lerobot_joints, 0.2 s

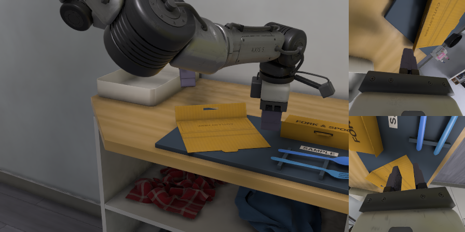R joints 35 30 -47 73 52 -75 56, 551 -246 84, 6 16 -99, -50 -85 -17, 30. L joints 26 16 -47 85 50 -79 32, 460 33 94, -7 -42 -91, -15 -89 42, 0. Torso joints 504. Base. Camera 112 -954 421, 28 88 -38, 95 -30 0
{"right_j1.pos": 34.8, "right_j2.pos": 30.2, "right_j3.pos": -47.5, "right_j4.pos": 73.0, "right_j5.pos": 51.9, "right_j6.pos": -75.5, "right_j7.pos": 56.4, "right_grip.pos": 32, "left_j1.pos": 26.3, "left_j2.pos": 15.9, "left_j3.pos": -47.0, "left_j4.pos": 85.0, "left_j5.pos": 50.5, "left_j6.pos": -79.0, "left_j7.pos": 31.8, "left_grip.pos": 0, "t1.pos": 504.1, "forward.pos": 0.0, "left.pos": 0.0, "turn_left.pos": 0.0}

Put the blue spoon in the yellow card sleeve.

{"right_j1.pos": 38.5, "right_j2.pos": 28.7, "right_j3.pos": -47.5, "right_j4.pos": 64.1, "right_j5.pos": 49.9, "right_j6.pos": -76.8, "right_j7.pos": 57.0, "right_grip.pos": 32, "left_j1.pos": 26.3, "left_j2.pos": 15.9, "left_j3.pos": -47.0, "left_j4.pos": 85.0, "left_j5.pos": 50.5, "left_j6.pos": -79.0, "left_j7.pos": 31.8, "left_grip.pos": 0, "t1.pos": 504.1, "forward.pos": -0.1, "left.pos": 0.0, "turn_left.pos": 0.0}
